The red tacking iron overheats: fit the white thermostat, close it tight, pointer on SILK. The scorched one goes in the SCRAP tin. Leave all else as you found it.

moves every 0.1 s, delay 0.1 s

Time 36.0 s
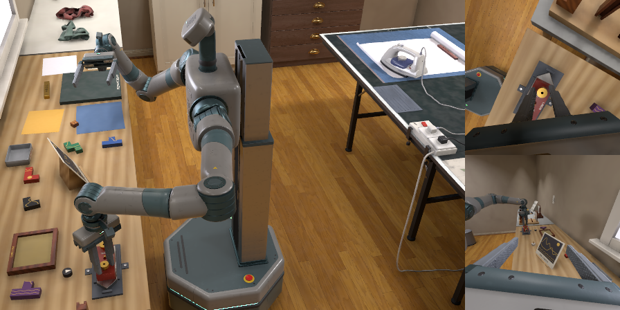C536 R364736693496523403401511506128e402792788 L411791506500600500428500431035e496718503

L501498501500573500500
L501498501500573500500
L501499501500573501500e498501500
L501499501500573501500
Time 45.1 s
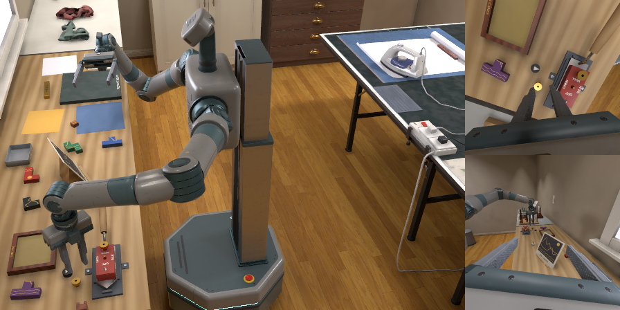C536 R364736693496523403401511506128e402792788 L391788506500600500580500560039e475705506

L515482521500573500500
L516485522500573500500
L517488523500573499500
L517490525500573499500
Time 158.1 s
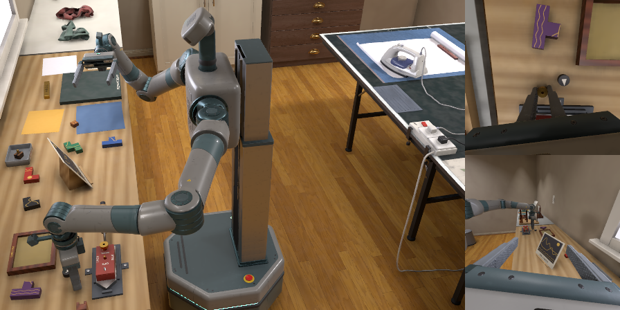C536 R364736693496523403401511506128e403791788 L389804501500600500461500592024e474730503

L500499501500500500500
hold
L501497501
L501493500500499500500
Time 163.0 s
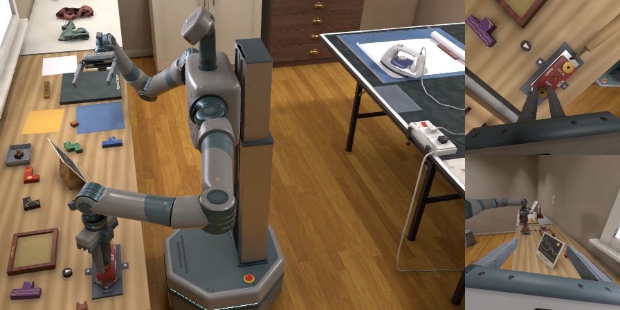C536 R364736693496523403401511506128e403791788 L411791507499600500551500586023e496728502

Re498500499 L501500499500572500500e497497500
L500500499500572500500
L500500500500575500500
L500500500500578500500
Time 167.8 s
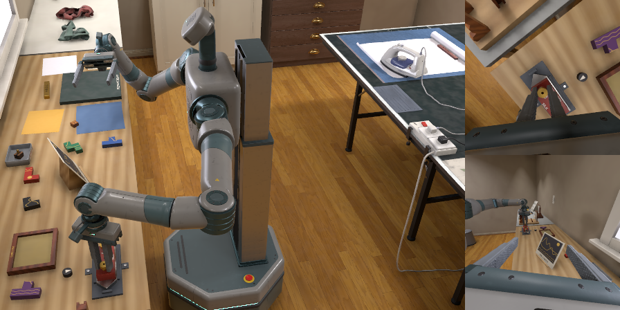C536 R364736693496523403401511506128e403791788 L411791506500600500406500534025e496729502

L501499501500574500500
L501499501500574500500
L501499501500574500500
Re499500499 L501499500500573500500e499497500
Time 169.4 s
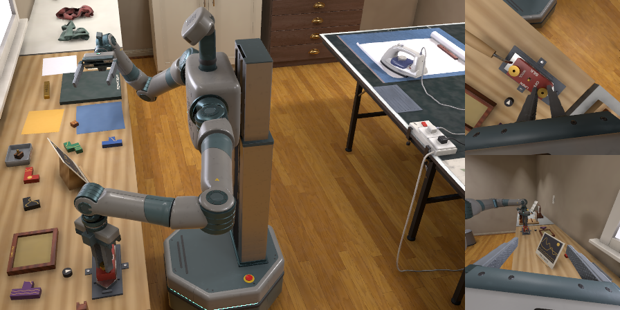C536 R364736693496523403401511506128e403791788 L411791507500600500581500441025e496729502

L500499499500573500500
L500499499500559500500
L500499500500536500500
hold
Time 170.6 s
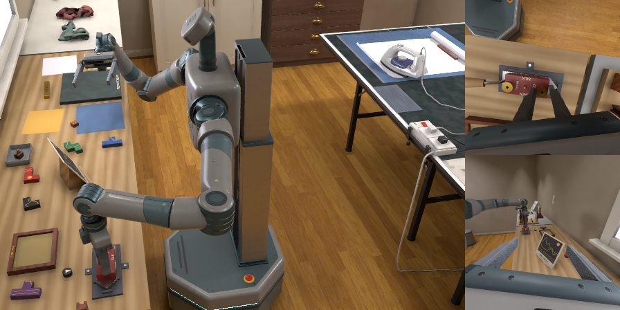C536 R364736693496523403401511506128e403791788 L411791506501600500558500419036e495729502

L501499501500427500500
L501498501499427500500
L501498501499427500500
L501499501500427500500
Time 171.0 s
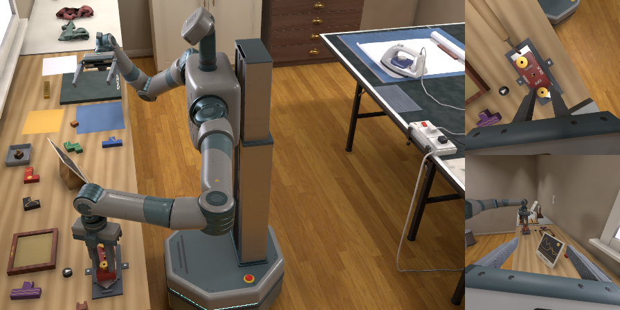C536 R364736693496523403401511506128e403791788 L411791506500600500600500490036e495729502

L500499501500426501500
L500499500500426501500
L501499500500427500500
L501499501500427500500
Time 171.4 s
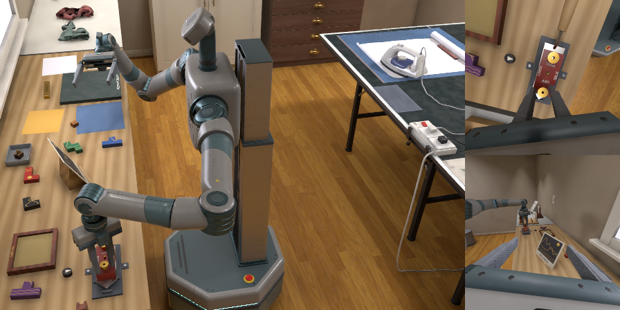C536 R364736693496523403401511506128e403791788 L411791506500600500572500569036e496729502

L501499501500427500500
L500498501500427500500
L501499501500426500500
L501499501500426500500
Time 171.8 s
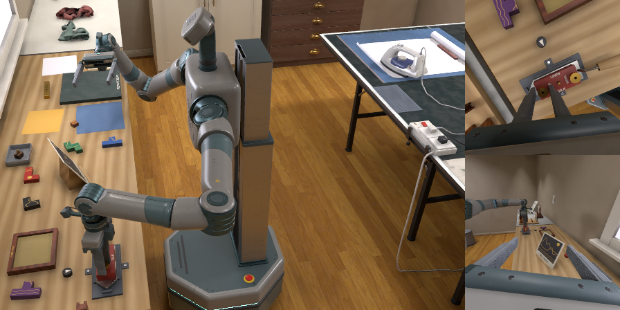C536 R364736693496523403401511506128e403791788 L411791506500600500496500600036e496730502

L501499501500427500500
L501498501500427500500e498498499
L501499501500427500500
L501499500499426500500
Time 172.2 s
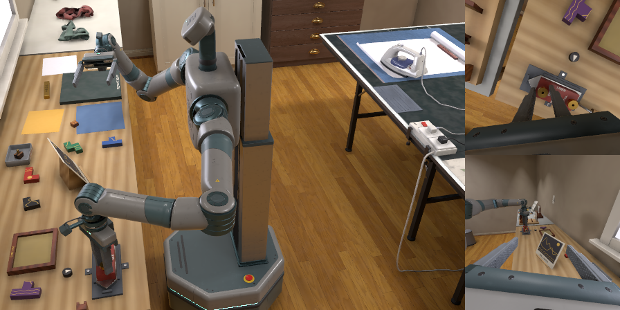C536 R364736693496523403401511506128e403791788 L411791507500600500422500562036e496730502

L501499500499426500500
L501499501500427500500
L501499501500427500500
L501499501500430500479
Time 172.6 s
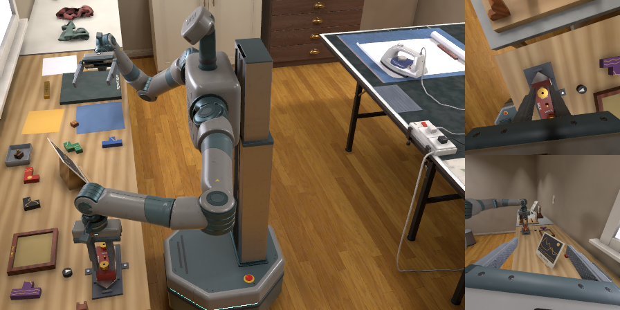C536 R364736693496523403401511506128e403791788 L411792506500600500402500481036e496729502

L500498501500465500500
L500499501500511500500
L500499501500548500500
L500499501500566500500
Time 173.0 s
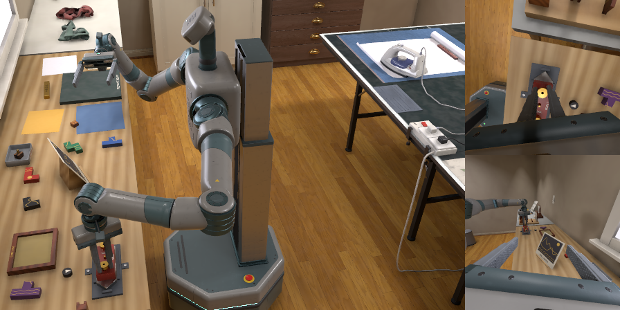C536 R364736693496523403401511506128e403791788 L411791506500600500411500454023e495730502

L501499501500572500500
L501499501500573500500
L501499501500573500500
L501499501500573500500
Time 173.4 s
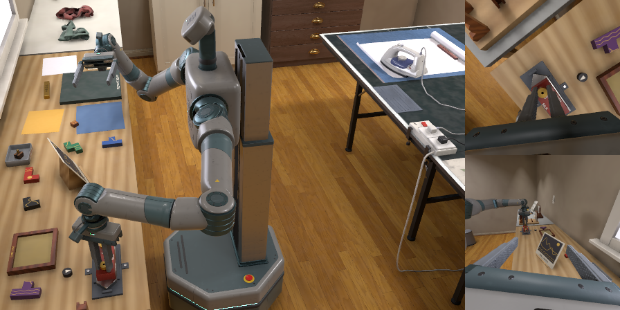C536 R364736693496523403401511506128e403791788 L410791506500600500406500534023e496730502

L501499501500574500500
L501499501500574500500
Re498500499 L501499501500574500500e499497500
L501499500500573500500
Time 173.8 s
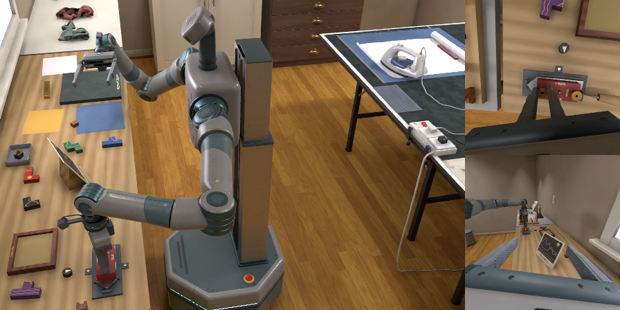C536 R364736693496523403401511506128e403791788 L410792507500600500464500593023e496730502

L501499500500575500500
L502499500500578500500
L502499500500576500500
L502499500500574500500
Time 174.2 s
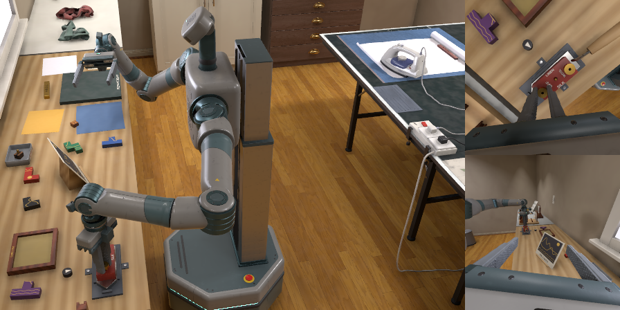C536 R364736693496523403401511506128e403791788 L410792507500600500546500589023e496729502

L501499500500573500500
L501499500500573500500
L501499499500574500500
L501499499500574500500
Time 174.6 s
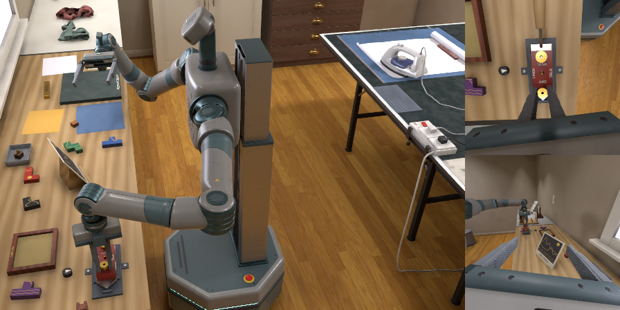C536 R364736693496523403401511506128e403791788 L411792507500600500597500523023e496729502

L501499499500573500500
L501499499500573500500
L501499499500573500500
L501499499500574500500
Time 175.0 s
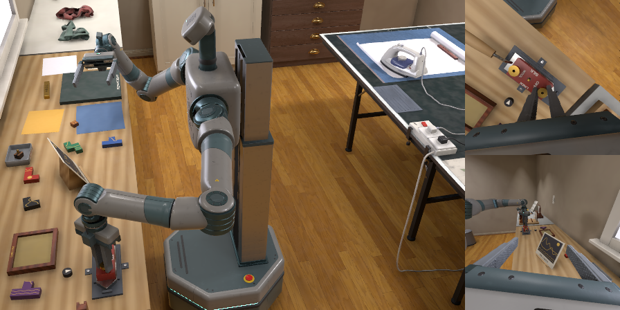C536 R364736693496523403401511506128e403791788 L411792507500600501581500441023e495729502

L500499499500573500500
L500499499500559500500
L500499500500535500500
hold
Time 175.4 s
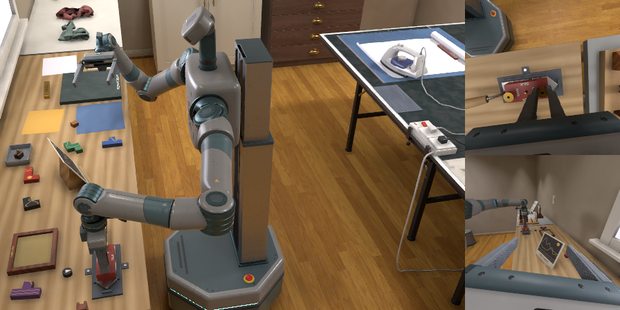C536 R364736693496523403401511506128e403791788 L411792507501600500517500402023e495730502

L500499500500505501500
hold
hold
hold
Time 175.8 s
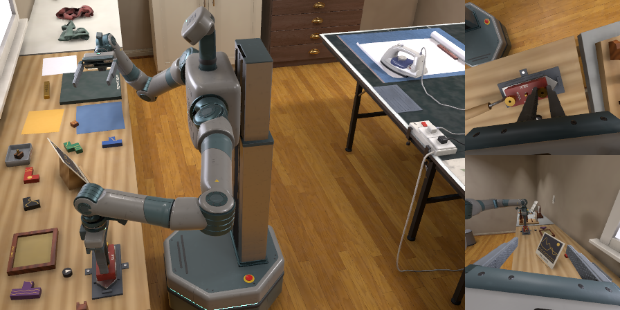C536 R364736693496523403401511506128e403791788 L411792507501600500509500400023e495730502

L500499500500475500512
L500499500500452500500
L500499500500434500500
L501498501500429500500
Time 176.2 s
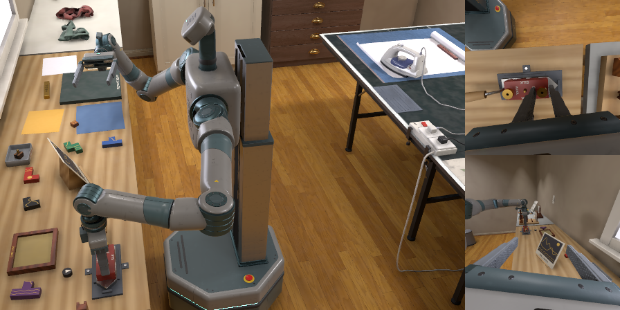C536 R364736693496523403401511506128e403791788 L411792506501600500540500408035e495730502

L501498501500427500500
L501499501500427500500
L500499501499426500500
L500499501499426500500
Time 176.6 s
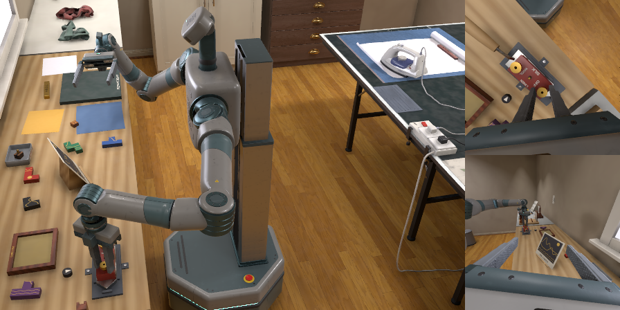C536 R364736693496523403401511506128e403791788 L411792506501600501595500469035e495730502

L501499501500427500500
L501499501500427500500
L501498500500427501500
L500498501500427500500
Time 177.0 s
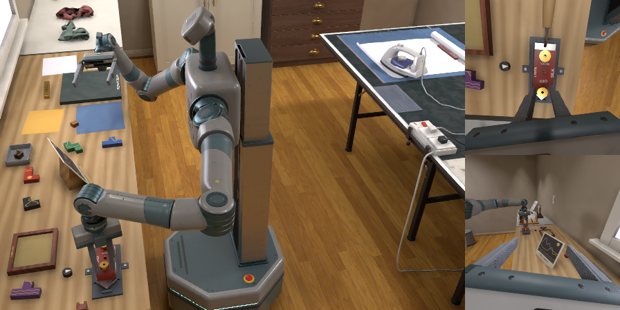C536 R364736693496523403401511506128e403791788 L411792507500600501585499552035e495730502

L501499501500427500500
L501499501500426500500
L501499501499426500500
L501498501499427500500
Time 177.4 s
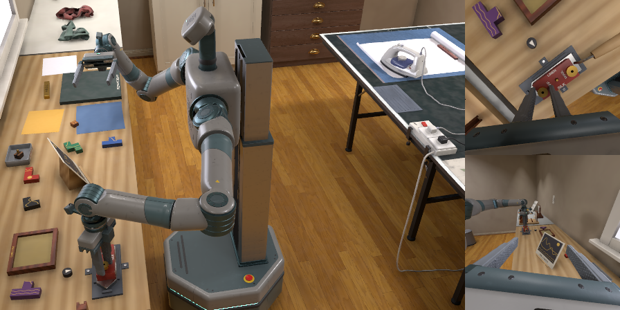C536 R364736693496523403401511506128e403791788 L411792506500600501517500599035e496730502

L500499501500427500500
L500499500500427500500
L501499500500426500500
L501499500500427500500e499498499
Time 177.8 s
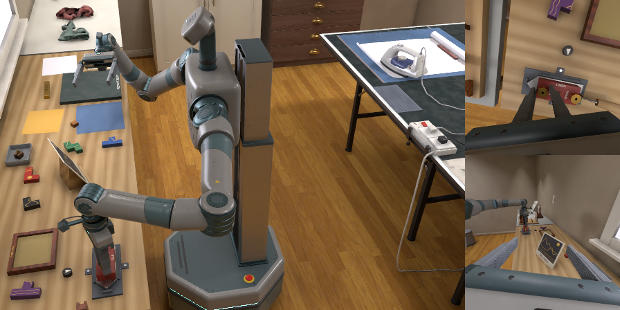C536 R364736693496523403401511506128e403791788 L410792506500600500437500577035e495730502

L501499501499427500500
L501498501499427500500
L501499501500426500500
L501499501500426500500
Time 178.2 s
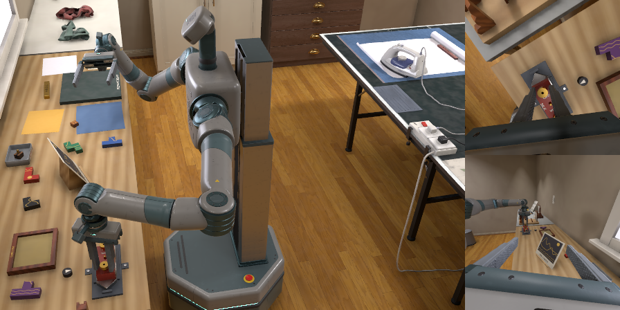C536 R364736693496523403401511506128e404791788 L411792506500600499400500503035e495730502

L501499501500430500480
L501499501500465500500
L500499501500511500500
L501499501500548500500
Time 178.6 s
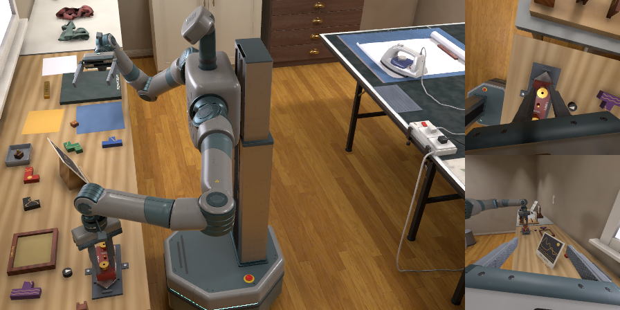C536 R364736693496523403401511506128e404791788 L411792506500600500418500443035e495730502

L501499501500566500500
L501499500500572500500
L501499500500573500500
L501499500500573501500
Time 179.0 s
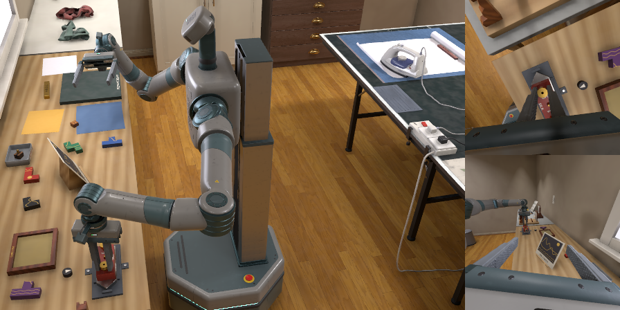C536 R364736693496523403401511506128e404791788 L411792507500600500401500513024e495730502

L501499500500573501500
L501499500500573500500
L501499500500573500500
L501499500500574500500
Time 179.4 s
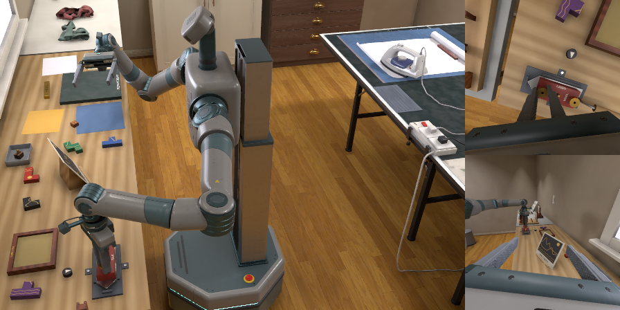C536 R364736693496523403401511506128e404791788 L410792507500600500445500583024e495730502

L501499500500574500500
L501499500500574500500
Re498500499 L501499500500573500500e499497500
L501499500500573500500
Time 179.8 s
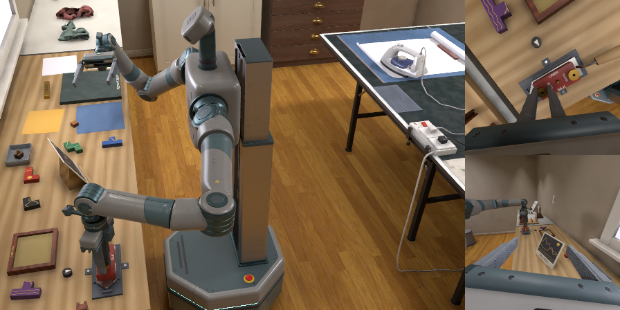C536 R364736693496523403401511506128e404791788 L410792507500600500527500596024e495731502

L501499500500575500500
L501499500500576500500
L501499500500575500500
L501499500500574500500
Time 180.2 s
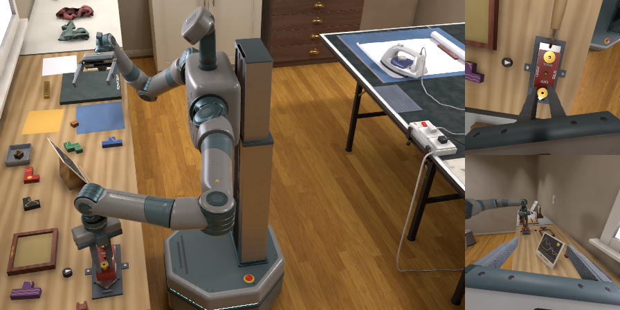C536 R364736693496523403401511506128e403791787 L411792507500600500590500543024e496730502

L501499500500574500500
L501499500500573500500
L501499500500573500500
L501499500500573500500
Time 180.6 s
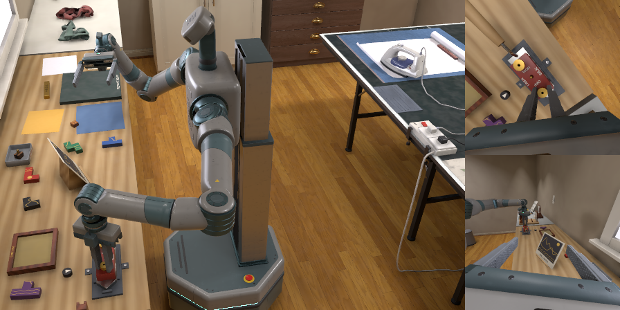C536 R364736693496523403401511506128e403791787 L411792507500600500592500460024e496730502

L501499500500573500500
L501499500500573500500
L501499500500559500500
L501499500500536500500
